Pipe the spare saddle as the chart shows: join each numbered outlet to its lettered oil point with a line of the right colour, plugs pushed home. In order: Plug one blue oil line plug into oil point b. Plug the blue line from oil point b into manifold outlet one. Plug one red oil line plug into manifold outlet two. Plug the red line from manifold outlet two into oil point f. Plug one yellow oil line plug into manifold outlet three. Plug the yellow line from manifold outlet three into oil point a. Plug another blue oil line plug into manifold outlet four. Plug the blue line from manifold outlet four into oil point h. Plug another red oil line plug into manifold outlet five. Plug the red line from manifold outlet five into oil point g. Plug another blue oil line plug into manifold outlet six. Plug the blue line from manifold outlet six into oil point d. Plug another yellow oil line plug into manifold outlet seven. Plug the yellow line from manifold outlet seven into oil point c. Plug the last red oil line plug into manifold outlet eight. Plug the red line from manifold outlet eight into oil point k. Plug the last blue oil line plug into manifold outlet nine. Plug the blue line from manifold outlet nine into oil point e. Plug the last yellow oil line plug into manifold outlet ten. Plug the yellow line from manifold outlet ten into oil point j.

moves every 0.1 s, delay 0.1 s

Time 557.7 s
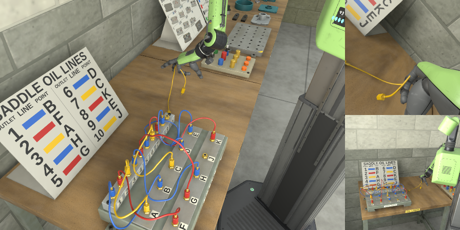C541 R519661495503598517404498529095t500482618i519531595m504653602r488607622e552554522

Ri501509510m500486513r499486503
Ri501509510m499486512r498483503
Ri501510509m499485511r496483502
Ri500511509m499484510r498483500
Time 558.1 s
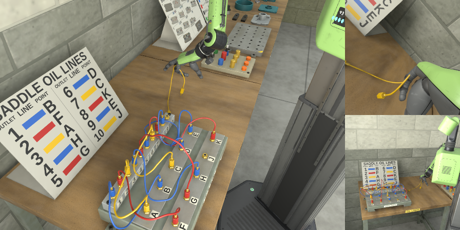C541 R519661495503598517404498529092t500482618i520539605m504639615r486592624e552554522

Ri500512508m498484509r499483499
Ri500513507m498483507r501484498
Ri501513506m500483506r502484497
Ri501514506m502483505r502485496
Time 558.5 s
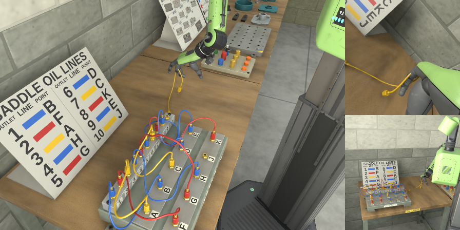C541 R519661495503599517404498529089t500482618i520554615m501619625r485571623e552554522

Ri500514505m502483504r502485495
Ri500515504m501483503r502486494
Ri500515503m501483501r502486493
Ri501515502m500483500r502487492
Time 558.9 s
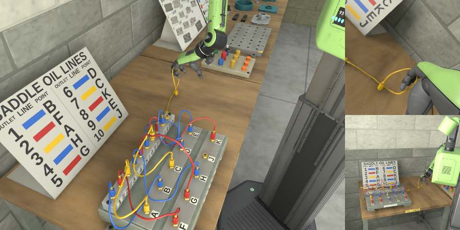C541 R519661495503598517404498529088t500482618i521572622m504598630r488552617e552554522

Ri501516501m500483499r502488491
Ri501516500m500483498r502488491
Ri501516499m501483497r502489490
Ri501516498m501484496r501490489
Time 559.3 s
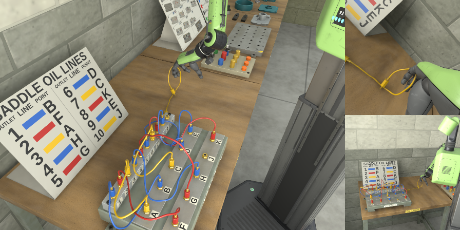C541 R519661495503598517404498529087t500482618i522591623m504577629r490537606e552554522

Ri501516496m501484495
Ri501516495m500485494r500497493
Ri501515494m500485493r500499495
Ri501514494m500486492r500499495
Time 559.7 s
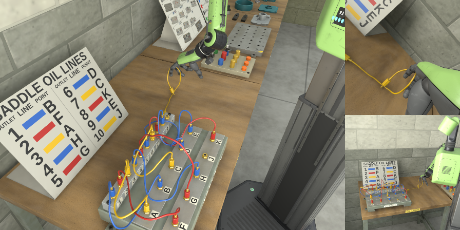C541 R519661495503598517404498529087t500482618i523611619m504557623r491529595e552554522

Ri500510495m501487491r500500495
Ri500507497m501488490r500500495
Ri500505498m501488490r500500495
Rm502489489r500500495
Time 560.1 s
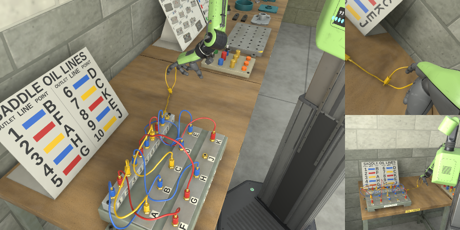C541 R519661495503599517404498529085t500482618i524624613m505540611r491528588e552554522

Ri500504498m500490489r500501495
Ri500504498m500494491r500501495
Ri500504498m499497493r500501496
Ri501504497m500499494r500501496
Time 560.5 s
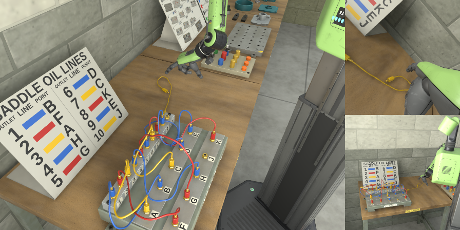C541 R519661495503598517404498529082t500482618i524629611m506529598r491529582e552554522

Ri501503498m500500495r500501497
Rm500500495
Rm500500495
Rt515506505i492479513m500513483r499508490
Ri491473516m501512484
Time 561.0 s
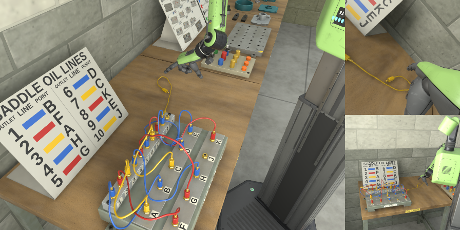C541 R519661495503598517404498529084t500482618i525633608m506529591r491530578e552554522

Rm501511490
Ri497489505m500504499r500503498
Rm500503499r500502498
Rr500502498
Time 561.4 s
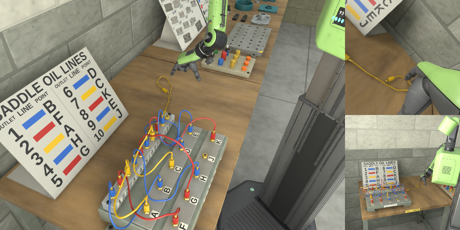C541 R519661495503598517404498529071t514488623i516606623m506541576r490538568e552554522

hold
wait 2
R499500501498505503500t500506502i500494502
R497501502495511505500t500512501i500489501
R495501503492516507500i500489501
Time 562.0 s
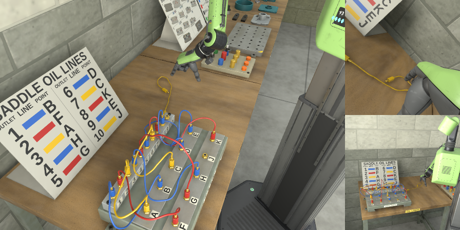C541 R519661495502599516405497532070t515489623i515605624m506543574r490540566e554555523

R493502504491519509500t500511499i500488496
R492503503491522510500t500508495i500488489
R492504502490523510500t500511489i500486483
R491504503491523510500t501512484i501489486
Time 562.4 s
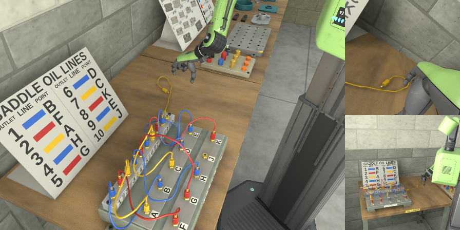C541 R516662496493600504418492557046t515504623i515587621m506543574r490540566e566565527

R491504503492524510500t501510486i501490492
R491506502492525510500t501511492i501490498
R491507501493525509500t501510497i501495500
R492507501494525508500t500505499i500495500
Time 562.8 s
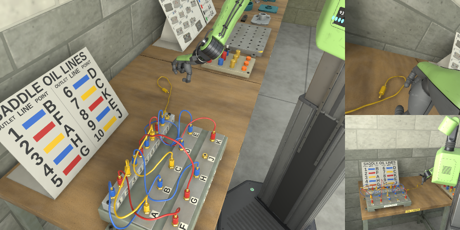C541 R512664497478597496445491583025t516518607i517572607m506543574r490540566e577580525

R492508501494525508500i500498500
R492509500494526507500
R493509499495526506500t500501500
R493509497496526505500t501500500i500499500
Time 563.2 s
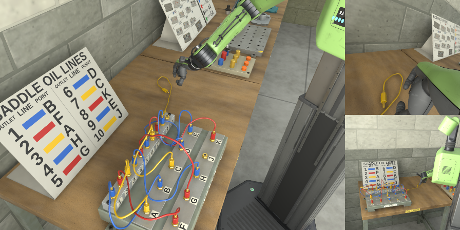C541 R508668497466594498481495598018t516523606i517568608m506543574r490540566e581595517

R493510497497526505500t501504499i501495498m500500498r500500498
R494510495497527504500t500501500i500499500m499500500r500500499
R495509494498527502500t500505499i501496499m500500498r500500499
R495509492499527501500t500501501i499503501m500500501r500500501
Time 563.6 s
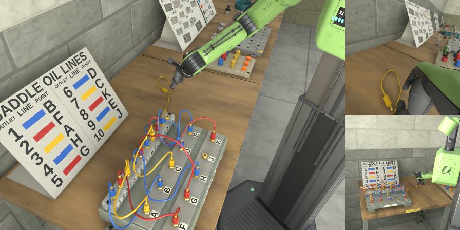C541 R505673496460591508521501598014t517525606i518565607m506543573r490540565e578608504

R496508492500527500500
R497507492501525499500
R497505492501522499500
R498504494501517499500
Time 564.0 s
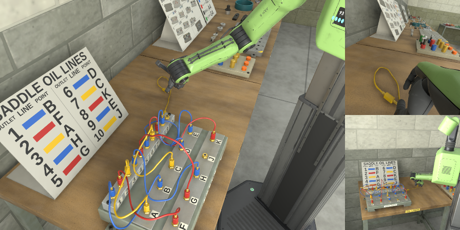C541 R504676493466591522557501582014t517527607i517568608m506543574r490540566e570615490

R499502495501513499500
R500501497501508499500
hold
hold
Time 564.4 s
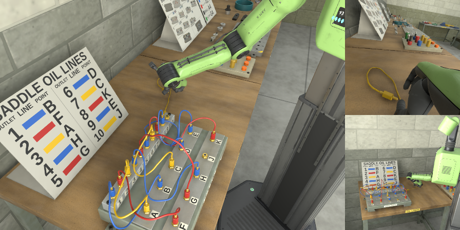C541 R503678491473591530572499569014t517526607i517568608m506543574r490540566e564617482

hold
hold
R500500501500499500500
hold
hold
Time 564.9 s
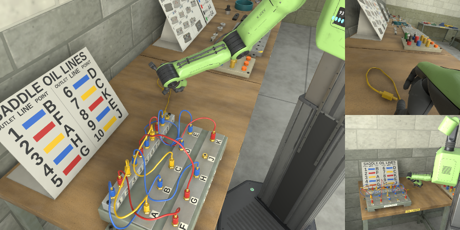C541 R503678491473591530572499569014t517526607i517568608m506543574r490540566e564617482

hold
R493500506
R486502513501500500500
R484507516500500500500
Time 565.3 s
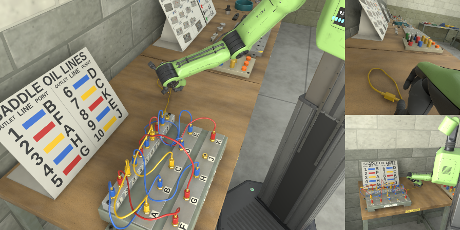C541 R501678493472591530572499570014t517526607i517568608m506543574r490540566e563617483

R487512515
R492513509499500500500
R498513502498500500500
R501508499
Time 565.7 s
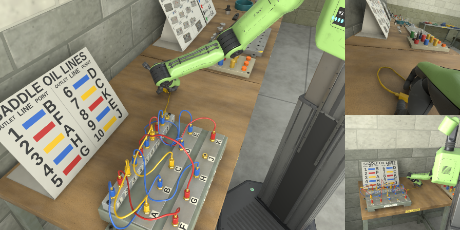C541 R497683498473592529572499569014t517526607i517568608m506543574r490540566e558615481

R501503499
hold
Rm500500501
Ri500499500
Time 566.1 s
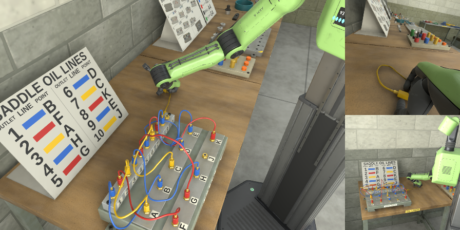C541 R497684498473592529572500569014t518527606i517568607m506543574r490540566e558615480

hold
Rt499499500
Rt500503500i501496500
Rt500504500i501495500
hold
Ri500495500
Rt499502500i500495500
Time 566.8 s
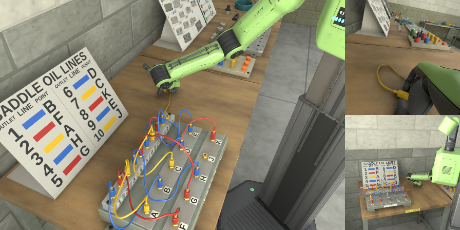C541 R497684498473592529572500569009t518530606i518564608m506543574r490540566e558615480

hold
Rt500503500i501495500
Ri501495500
Rt500499500i500497500
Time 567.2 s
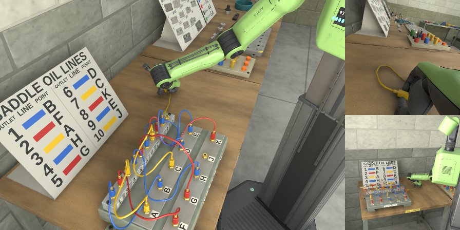C541 R497684498473592529572500569005t518532606i518561608m506543574r490540566e558615480

Rt500501500i500497499m500500499
Rt500504498i500495497m500500497r500500498
Rt500507498i501493497r500500497
Rm500500497
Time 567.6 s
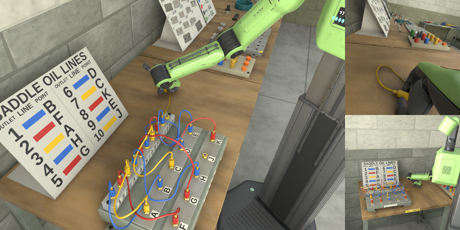C541 R497684498473592529572499569004t518532606i518559608m506543573r490540566e558615480

Rm500500497r500500497
Rm500500497r500500497
Rt500506497m500500497
Rm500500497r500500497
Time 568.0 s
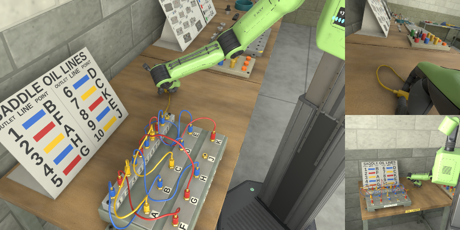C541 R497684498473592529572499569003t518533606i518559608m506543569r490540562e558615480

hold
Ri501493497m500500497r500501497
R500500500
R499489502502500500500
